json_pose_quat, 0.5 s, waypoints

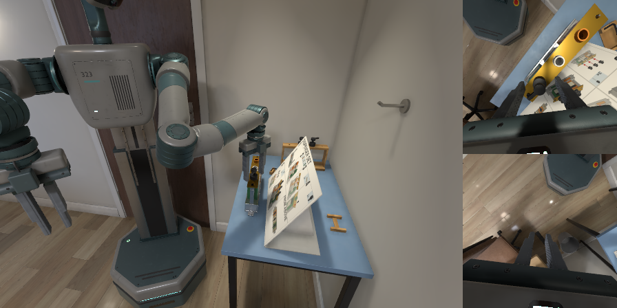R 582 -58 1066, 0 0 -100, -36 93 1, 26. L 303 507 919, 0 0 -100, -40 92 0, 74. Base. Camera 1012 246 1431, -85 20 -48, 23 97 -1
{"right": {"position": [0.582, -0.058, 1.066], "rotation": [0.001, 0.181, -0.983, -0.003], "gripper": 0.026}, "left": {"position": [0.303, 0.507, 0.919], "rotation": [0.000, 0.205, -0.979, 0.000], "gripper": 0.074}, "base": [0.000, 0.000, 0.000]}

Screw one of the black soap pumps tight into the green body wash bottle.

{"left": {"position": [0.302, 0.507, 0.919], "rotation": [0.000, 0.695, -0.719, 0.000]}}
